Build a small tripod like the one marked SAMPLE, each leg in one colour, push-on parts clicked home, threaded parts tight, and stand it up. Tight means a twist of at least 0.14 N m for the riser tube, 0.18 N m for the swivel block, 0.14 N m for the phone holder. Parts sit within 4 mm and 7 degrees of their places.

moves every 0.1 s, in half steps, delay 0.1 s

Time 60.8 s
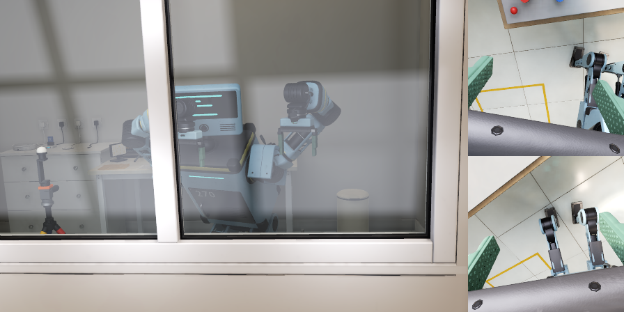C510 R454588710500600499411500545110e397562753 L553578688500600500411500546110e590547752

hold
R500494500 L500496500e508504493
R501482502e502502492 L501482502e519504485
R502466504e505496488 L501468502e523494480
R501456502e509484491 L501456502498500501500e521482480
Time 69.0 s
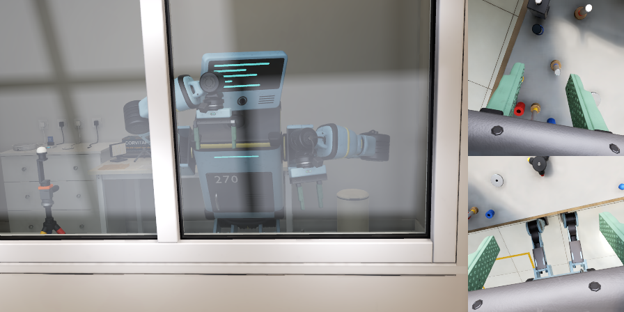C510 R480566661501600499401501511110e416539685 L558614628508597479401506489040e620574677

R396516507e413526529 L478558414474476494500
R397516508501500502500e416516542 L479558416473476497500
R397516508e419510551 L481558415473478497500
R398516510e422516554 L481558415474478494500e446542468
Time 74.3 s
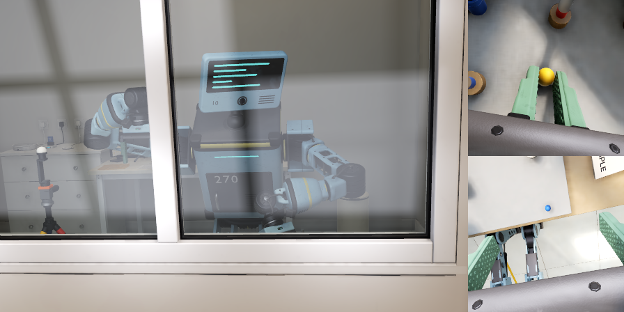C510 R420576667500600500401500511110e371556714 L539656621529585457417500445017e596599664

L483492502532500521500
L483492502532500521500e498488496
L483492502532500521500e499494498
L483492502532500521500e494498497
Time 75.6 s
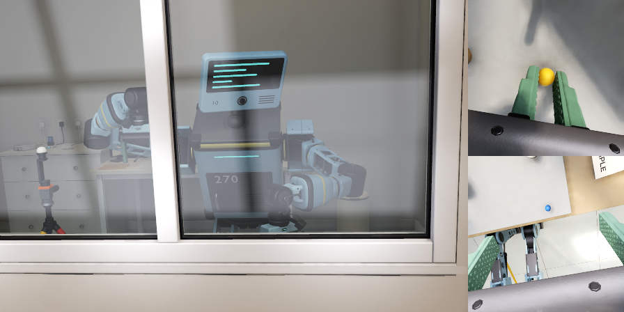C510 R420576667500600500401500511110e371556714 L532654621500600499416499445017e596598664

L502516499
hold
hold
L502516499500500500520
hold
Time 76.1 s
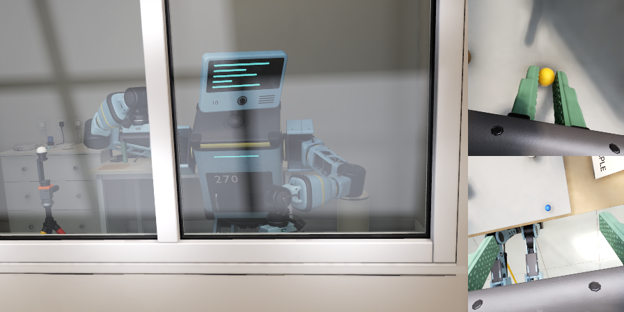C510 R420576667500600500401500511110e371556714 L532655622501600498416500445017e595599664

hold
hold
L499496503
L499482503
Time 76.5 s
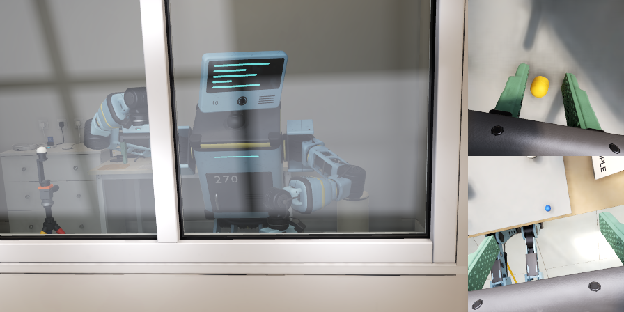C510 R420576667500600500401500511110e371556714 L533657621501600498416500445037e595600664

L500468500500500500497
L498468501503500501500
L497478504505500502500
L496488502
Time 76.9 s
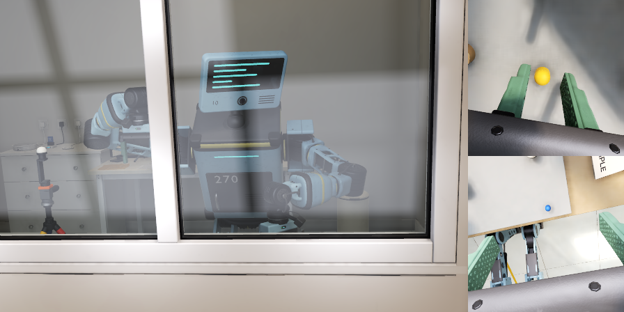C510 R420576667500600500401500511110e371555714 L532652622501600498416500445034e596598664

hold
L500500500501500502500
hold
hold
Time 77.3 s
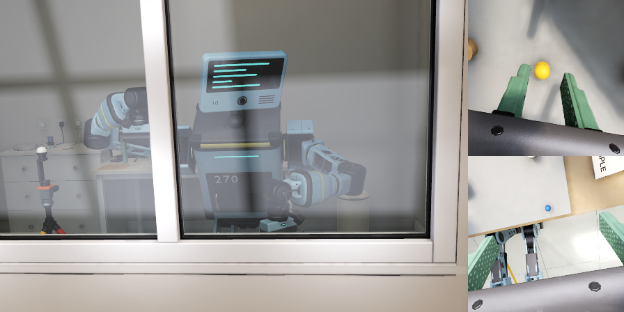C510 R420576667500600500401500511110e371556714 L532650622500600500416500445034e595597664

hold
L499518507
L499532514
L500536512
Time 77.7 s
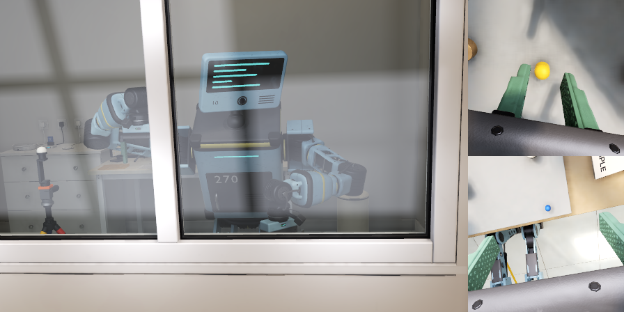C510 R420576667500600500401500511110e371555714 L532652623500600500416500445034e596598664

L499528503
L500516500
hold
hold
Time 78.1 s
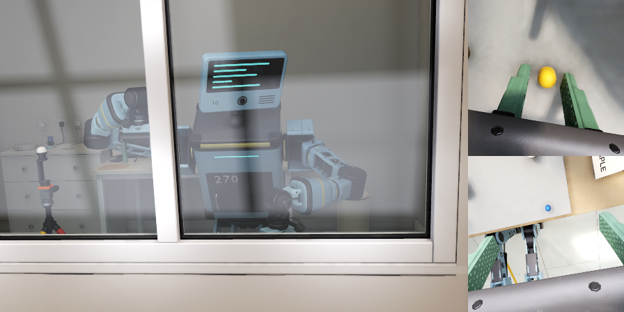C510 R420576667500600500401500511110e371556714 L532658624500600500416500445034e596601665

L500500500499500498466
hold
L500500500500500500500
hold
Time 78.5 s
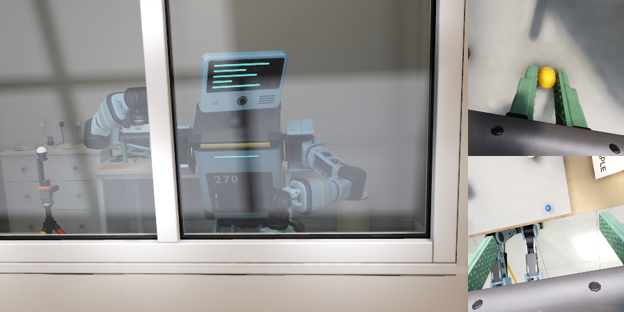C510 R420576667500600500401500511110e371556714 L532658624501600500416500445018e596601665

L498496501
L497488504
hold
L498506501
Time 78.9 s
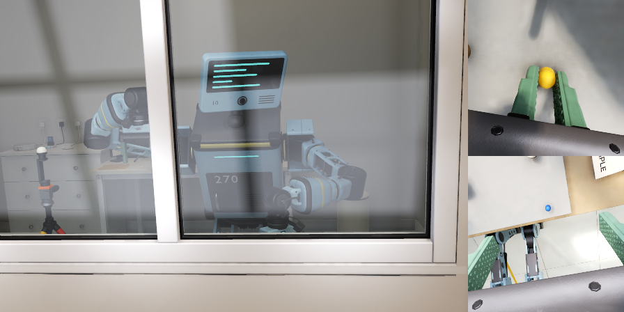C510 R420576667500600500401500511110e371556714 L532657624500600500416500445017e596601665

L500514500
hold
hold
R502544487500500500460 L500502500500500500519
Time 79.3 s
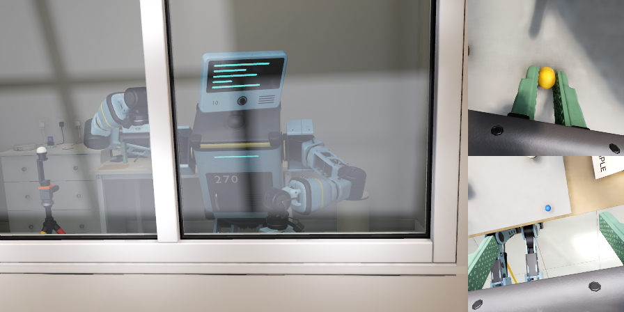C510 R420576667500600500401500511110e371556714 L531658624500600500416500445017e596601665

R505590472500500500460 L500496500
R504612466500500500460 L500472500e503480496
R505610468500500500460 L501444502e506466494
R506608469500500500473 L516426512
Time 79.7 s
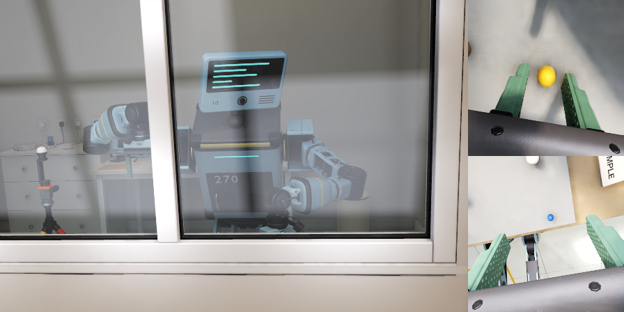C510 R421591662500600500401500511077e369562712 L531656624500600500416500445036e596600665

R505606468e500534488 L532424526
R507606467 L549430539
R508606468 L561438549
R508608468 L568442554
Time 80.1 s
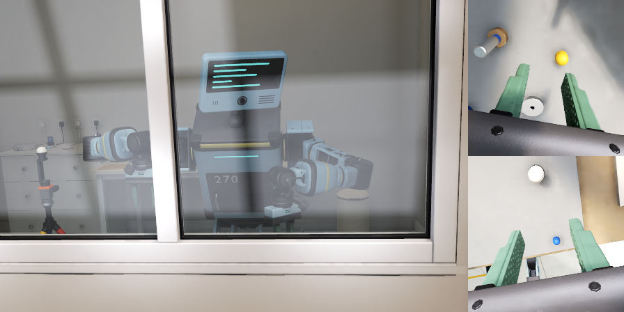C510 R422614655500600500401500511050e370570709 L537640629500600500416500445036e603592667

R505608468 L569440555
R505608472e514538479 L569442555
R505600477 L569442555
R503562485 L569442555
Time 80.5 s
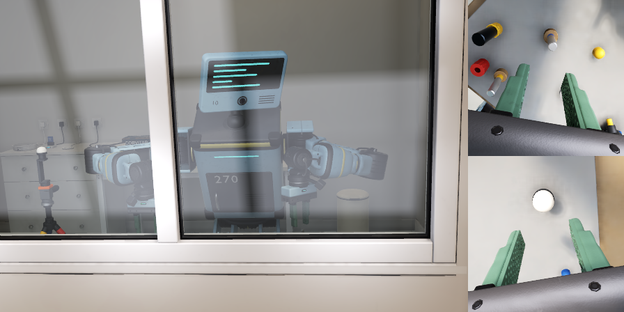C510 R423638648500600501401500511050e372579705 L552627641500600499416500445036e618587676

R502522495 L563446552
L539464533
L514488513e512486514
Le501490502
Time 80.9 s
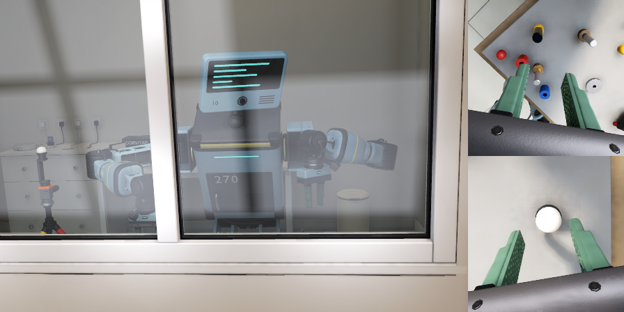C510 R424646646500600500401500511050e373583703 L564616651500600499416499445036e629583686

L499502498502498499500
hold
L500500500
hold
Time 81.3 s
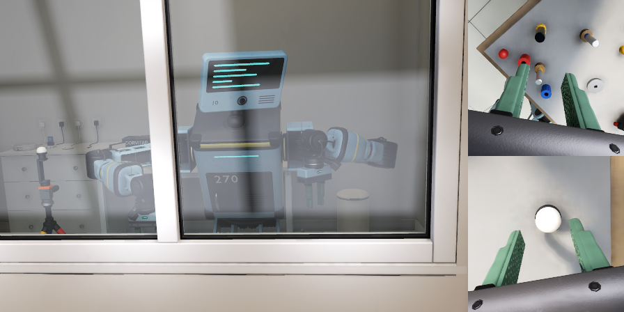C510 R423646646500600500401500511050e373583703 L564616651500600500417500445036e629582686

hold
R495522496
R492542493
R493548495
R496538497
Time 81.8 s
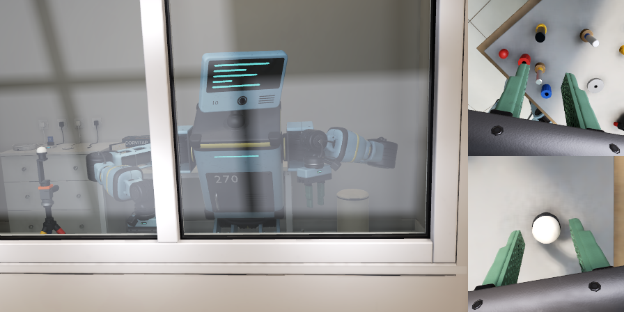C510 R422651645500600500401500511050e373584703 L564616651500600500417500445036e629582686

R500520500
R502506499
hold
R500500500
R500500500499500498460
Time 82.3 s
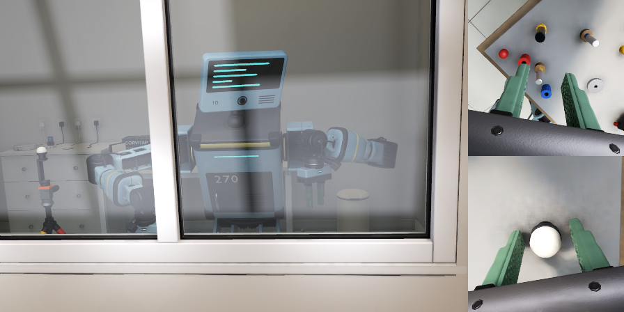C510 R422655645500600500401500511050e374587703 L564616651500600500417500445036e629582686

R500500500500500500460
R500500500500500500460
R500500500500500500465
hold
